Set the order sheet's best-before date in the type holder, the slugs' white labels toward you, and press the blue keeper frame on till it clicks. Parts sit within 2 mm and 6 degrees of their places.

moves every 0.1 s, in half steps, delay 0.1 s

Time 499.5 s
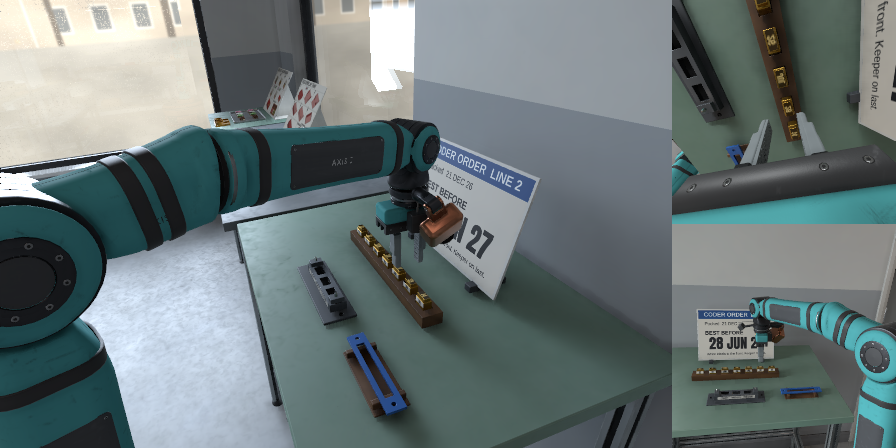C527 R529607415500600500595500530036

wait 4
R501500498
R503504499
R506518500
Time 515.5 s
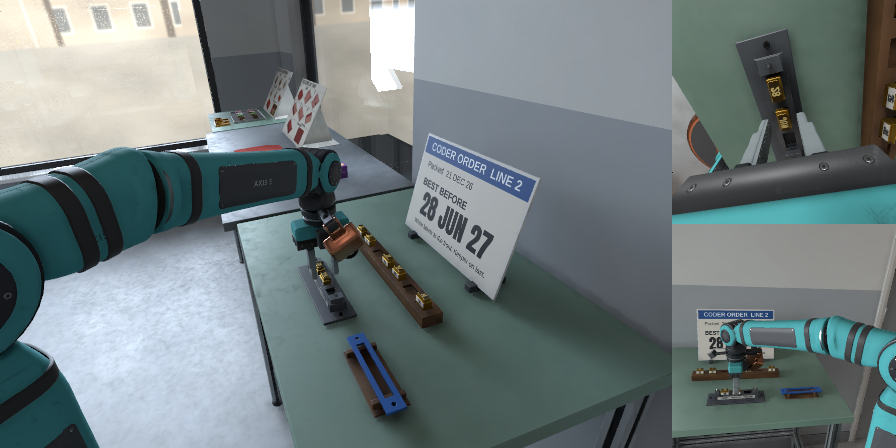C527 R487617429500600500595500531036

R525462552
R540478580
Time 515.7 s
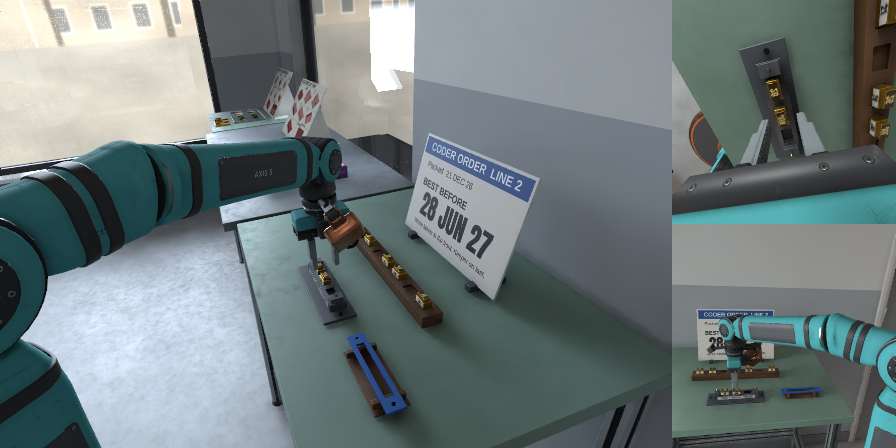C527 R489613434500600500595500531036

R553490605
R560496622
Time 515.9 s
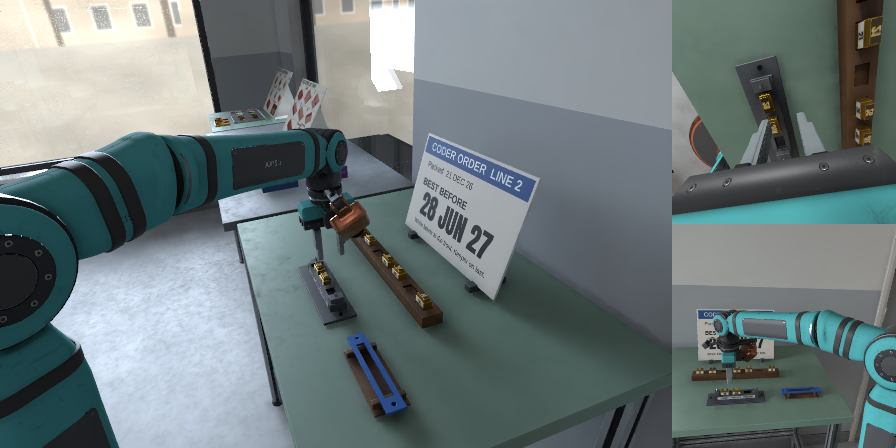C527 R493612441500600500595500531036

R561500629
R563500632
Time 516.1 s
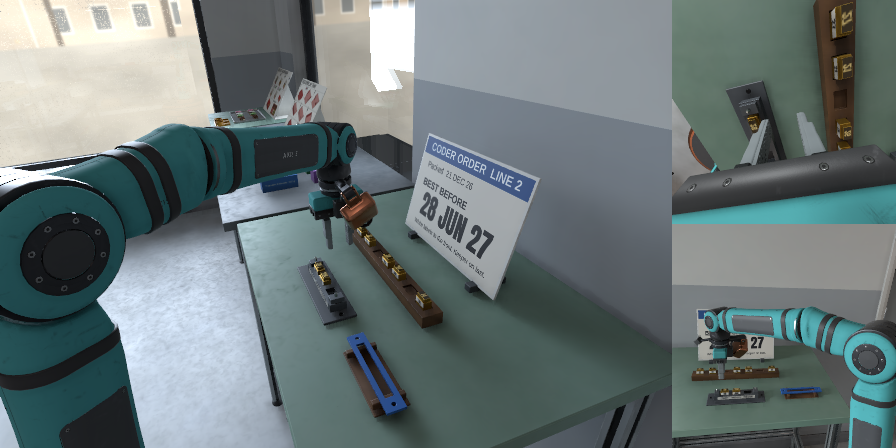C527 R498612452500600500595500531036

R561498625
R555498615
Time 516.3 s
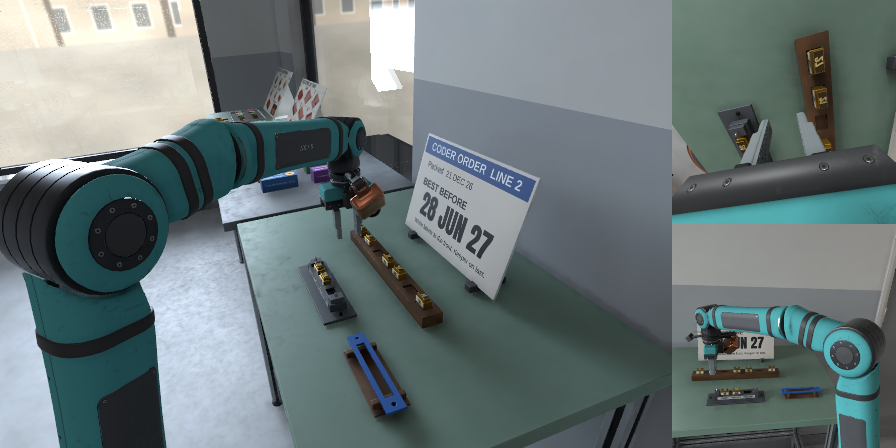C527 R505613466500600499595500531036

R544500592501502498500
R530506564
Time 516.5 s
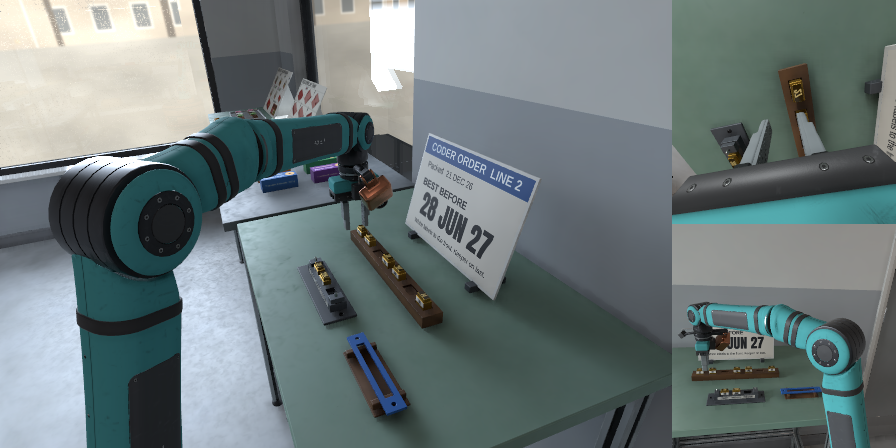C527 R508613472500600499595500530036

R516508535
R508510515
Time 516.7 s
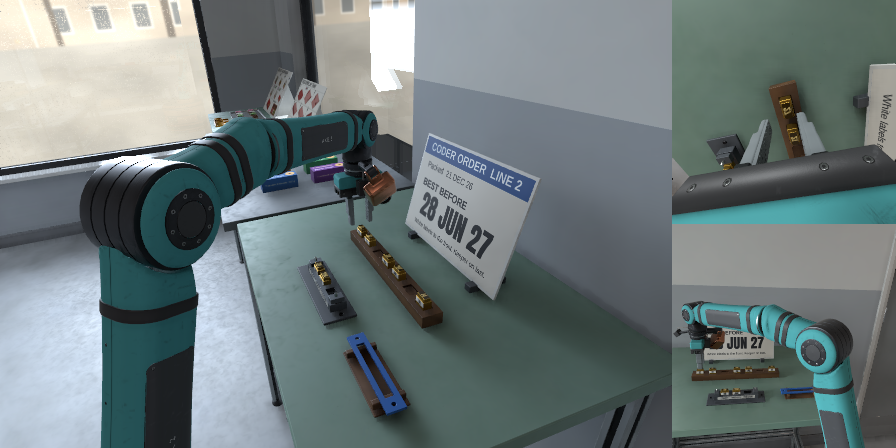C527 R510614476500600499595500530036

R503506503
hold
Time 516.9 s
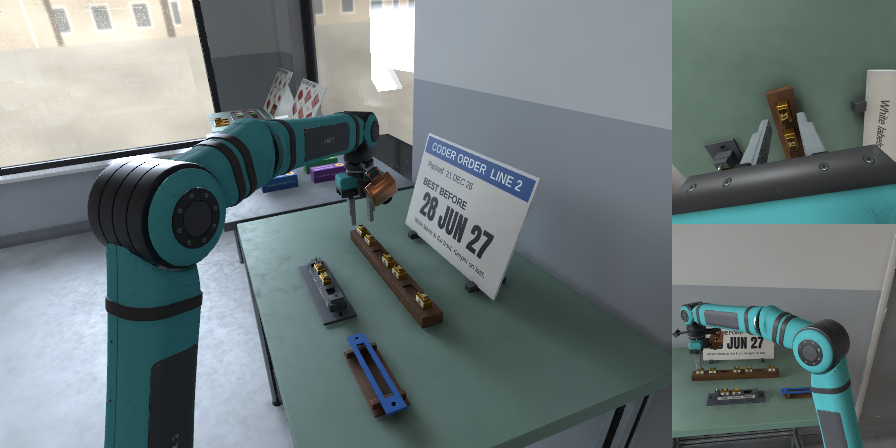C527 R510615477500600499595500530036

R499500497
hold
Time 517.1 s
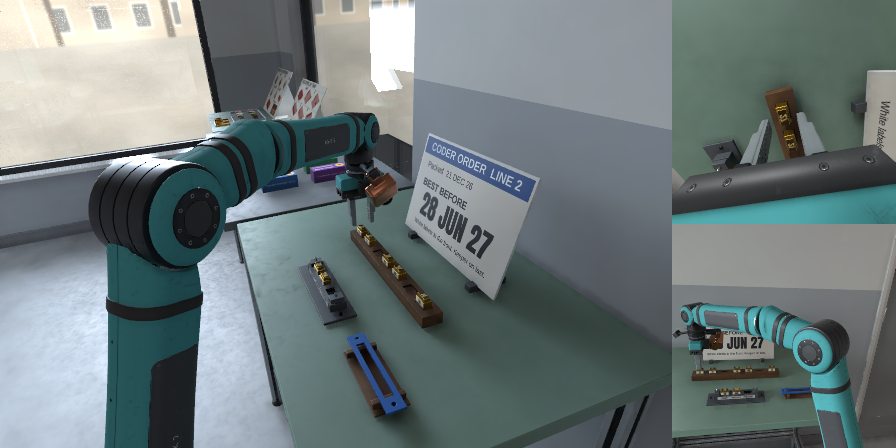C527 R511615477500600500595500530036

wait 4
R499502497
R498508499500498500500
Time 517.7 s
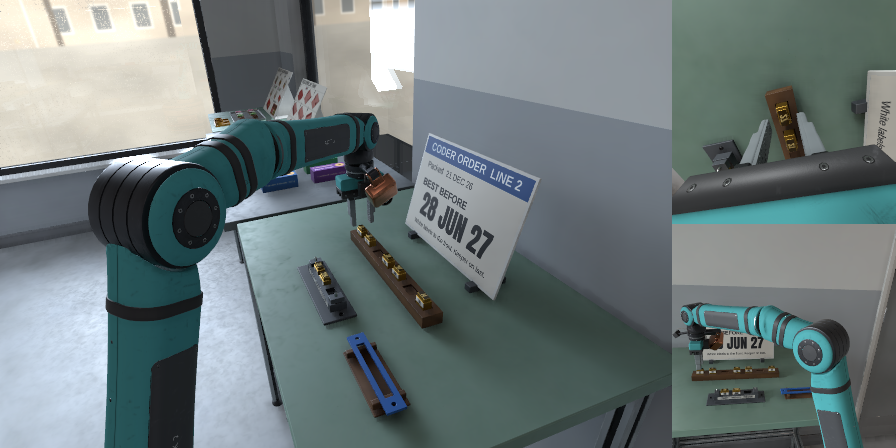C527 R510615477500600500595500530036

R498522499
R498530499
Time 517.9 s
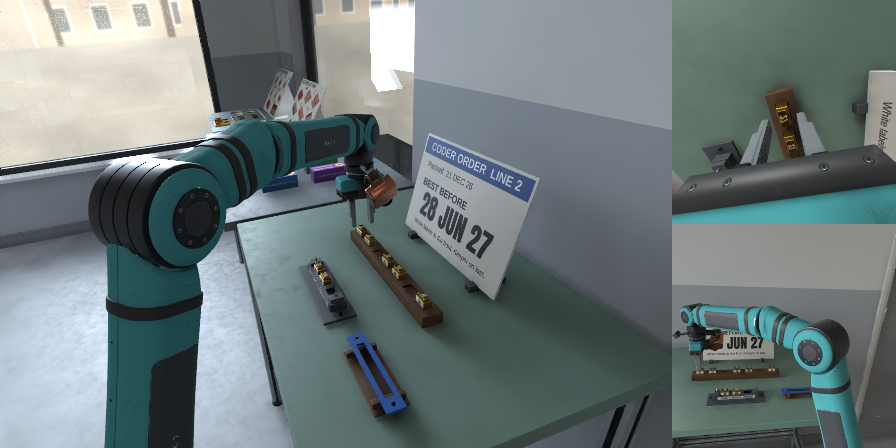C527 R510617477500600499595500530036

R499530497
R499520497
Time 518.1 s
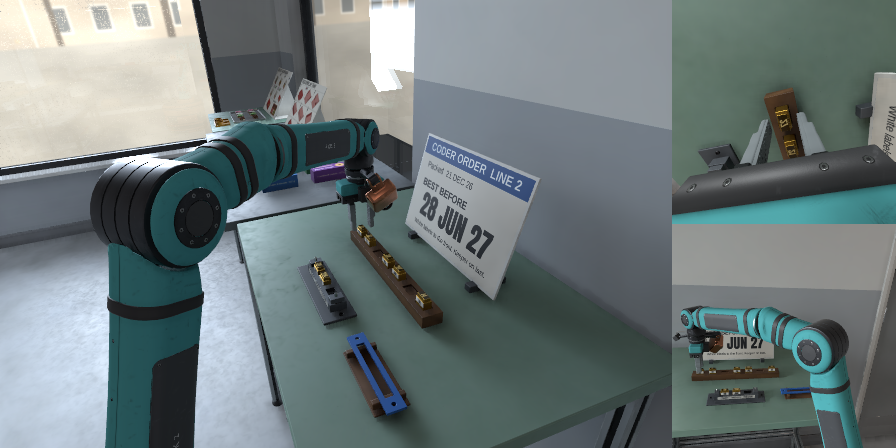C527 R510620477500600499595500531036

R499508497
R499502497
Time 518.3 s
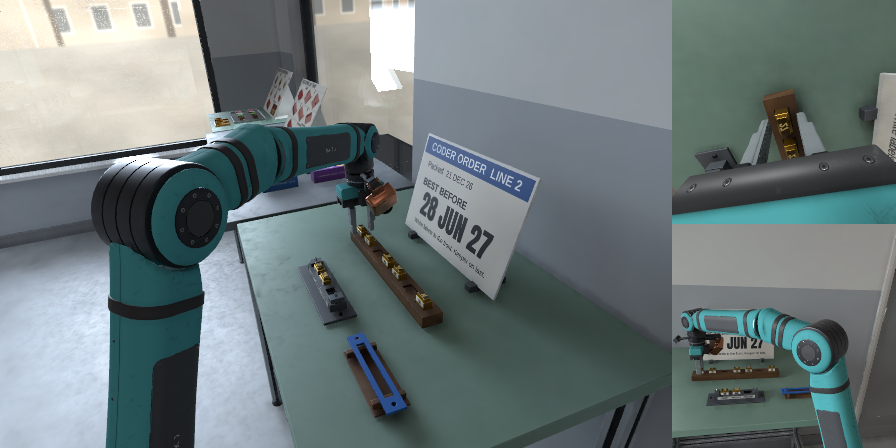C527 R510621477500600499595500531036

hold
R499498497502500501464
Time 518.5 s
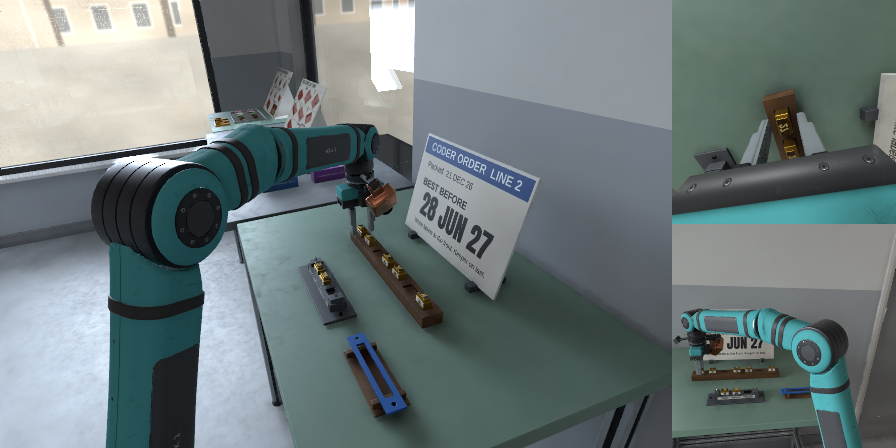C527 R510621477500600499595500531036

hold
hold
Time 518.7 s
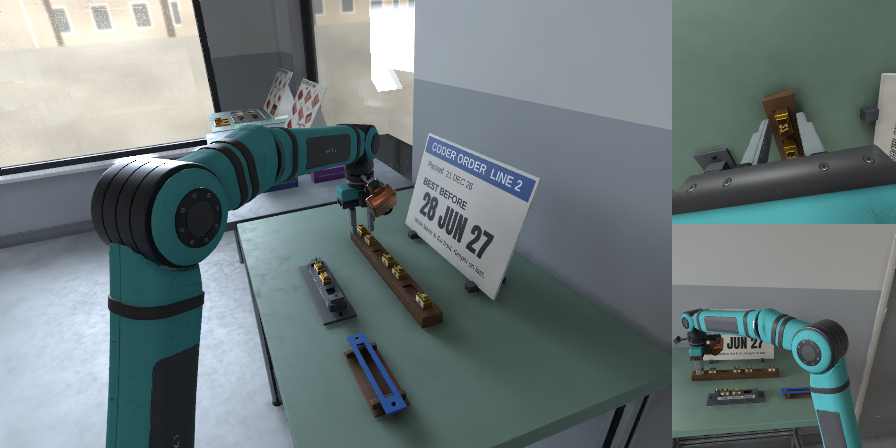C527 R510622477500600500595500531018

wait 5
R498488499
R499478497
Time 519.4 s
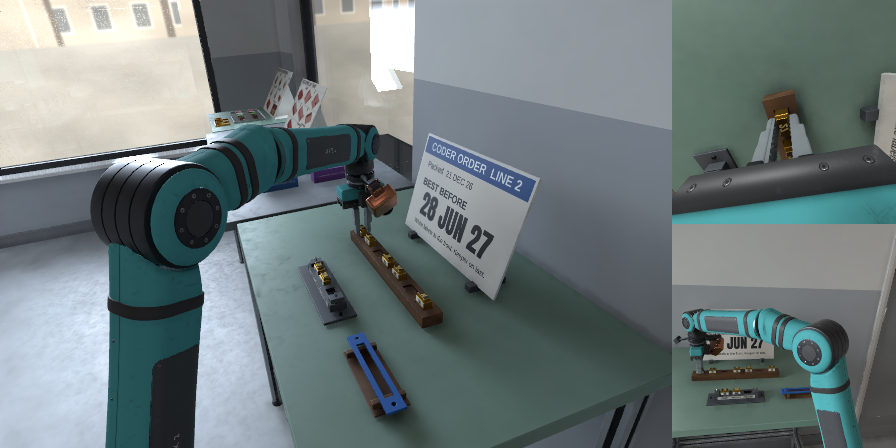C527 R510621477500600500595500531017

R497458495
R495442488
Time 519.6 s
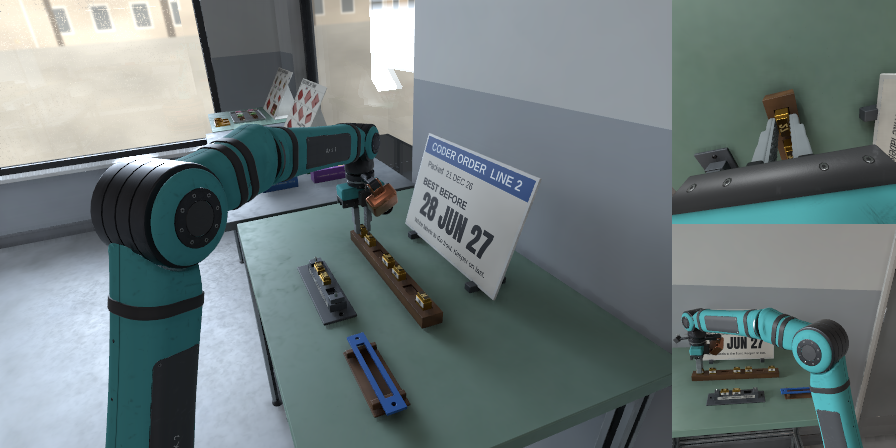C527 R510620477500600500595500531017

R488442467
R477454440
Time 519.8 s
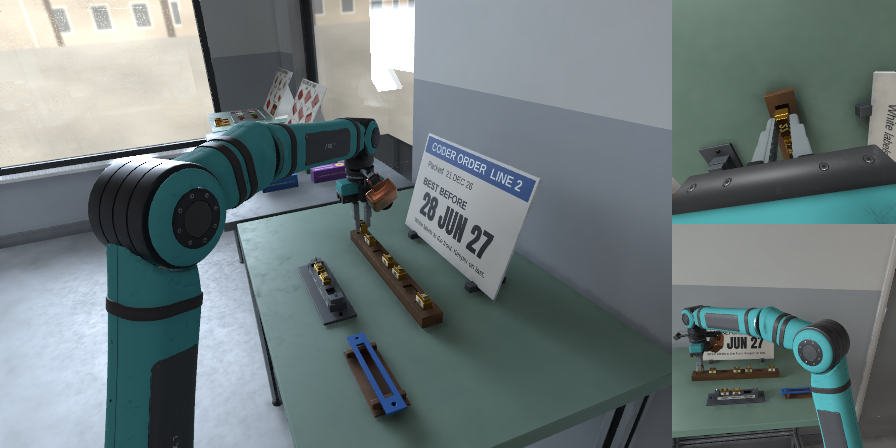C527 R510615476500600500595500531017

R466472403
R455486377
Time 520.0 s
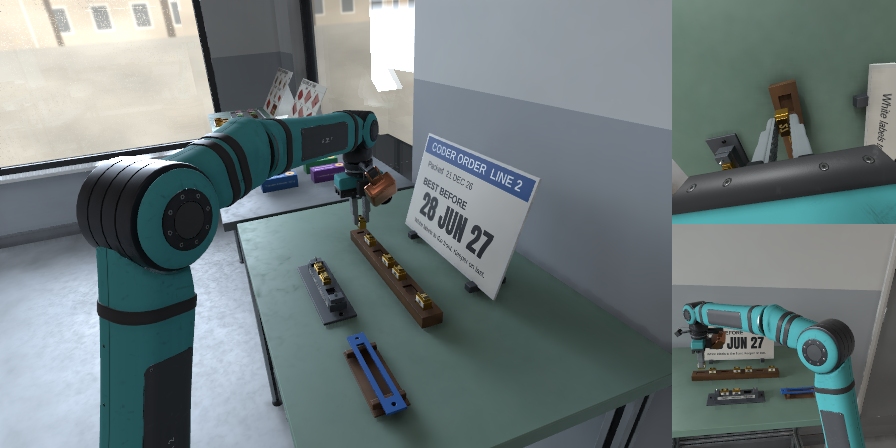C527 R508612471500600500595500531017

R451492358
R449496351
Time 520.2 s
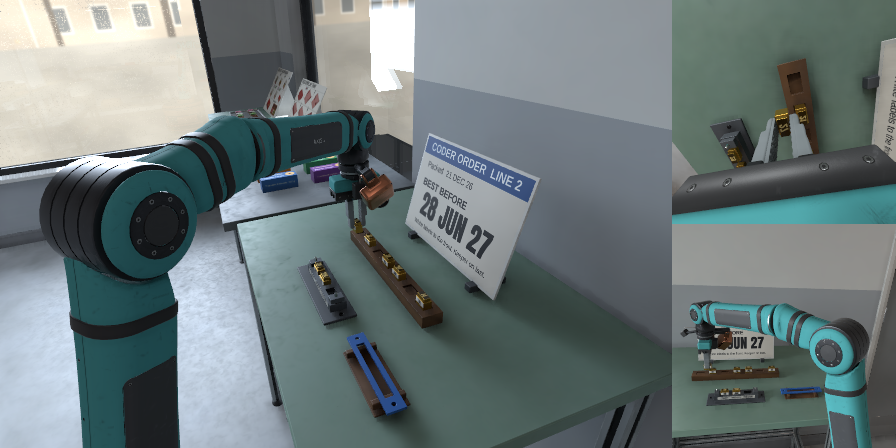C527 R505611460500600501595500531017

R448496347
R448498347
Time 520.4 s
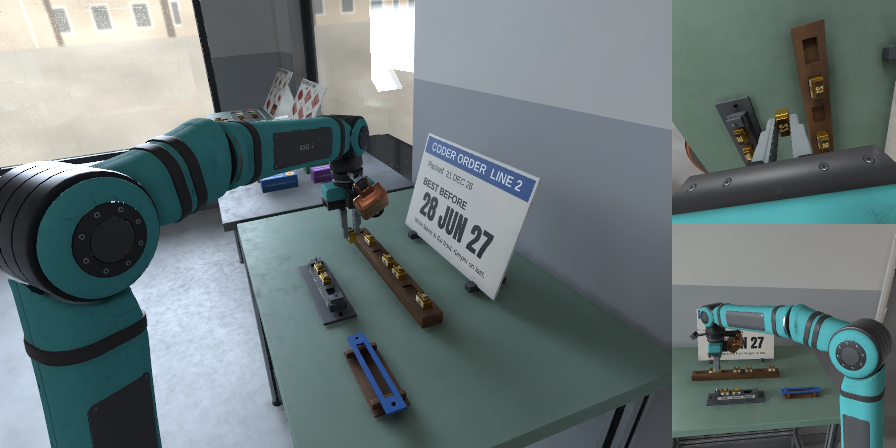C527 R500611448500600501595500531017

R449500356
R455504370
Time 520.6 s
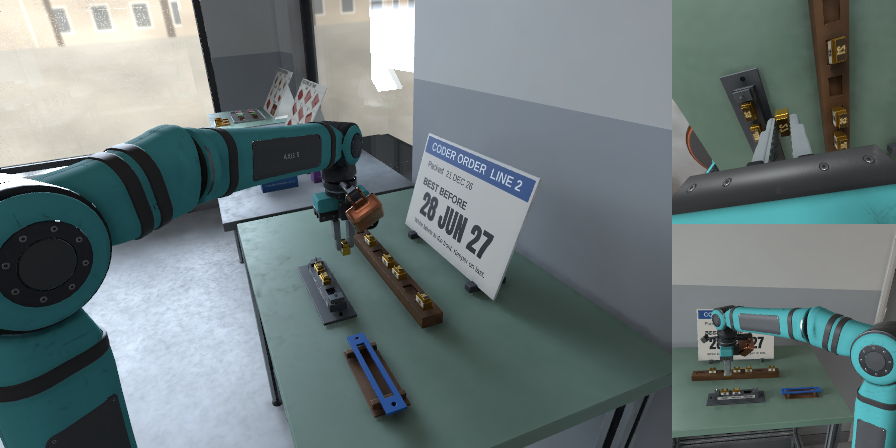C527 R495611432500600501595500531017

R466514401
R477526434
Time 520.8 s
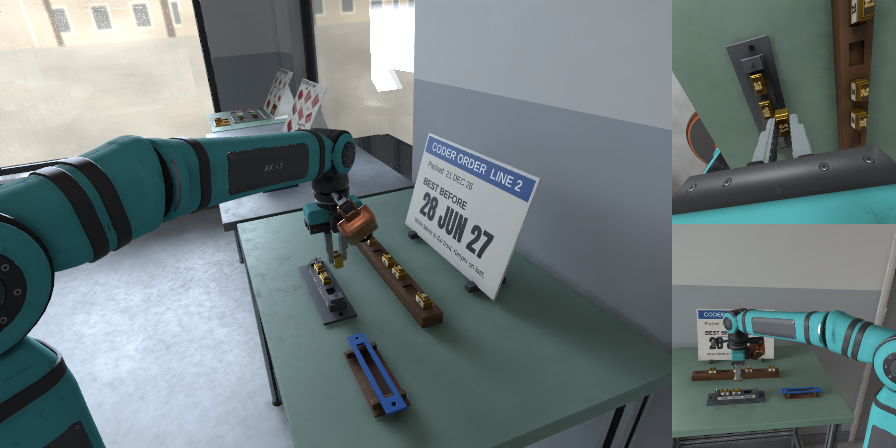C527 R492612424500600501595500530017

R488534465
R495536484
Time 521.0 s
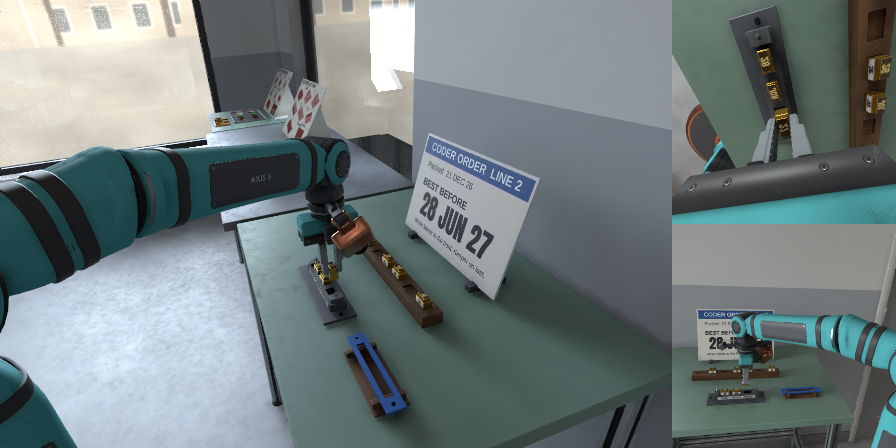C527 R490614419500600501595500531017

R497526495
R499518497
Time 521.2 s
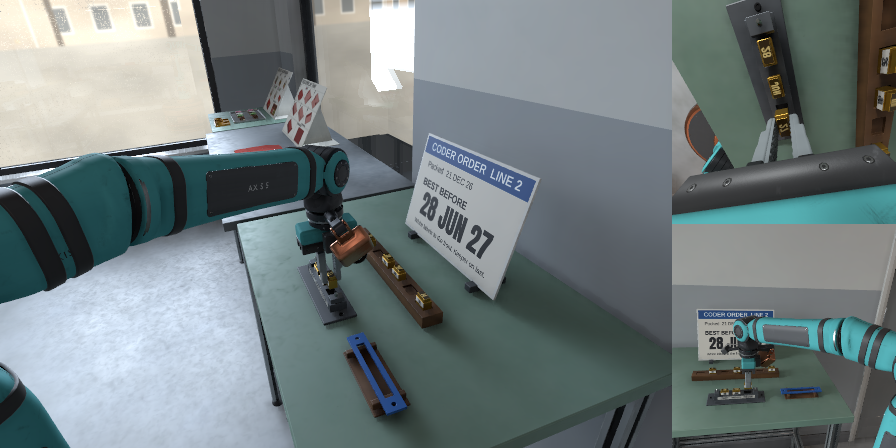C527 R490618418500600500595500531017

hold
hold
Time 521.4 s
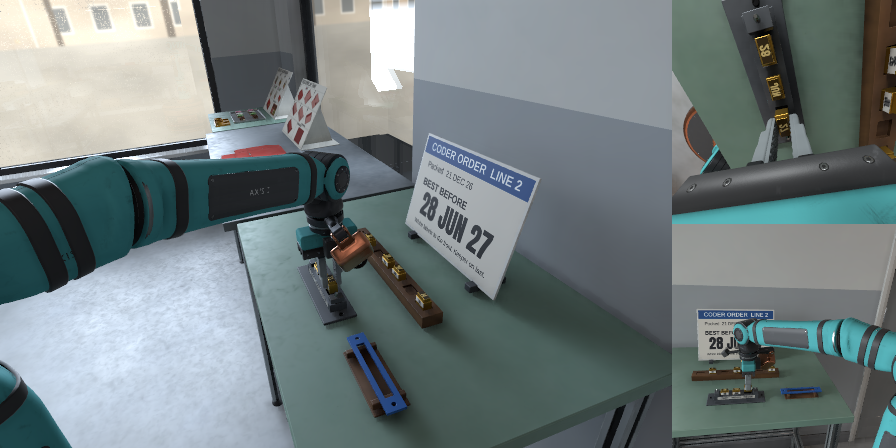C527 R490619418500600500595500531017

hold
hold
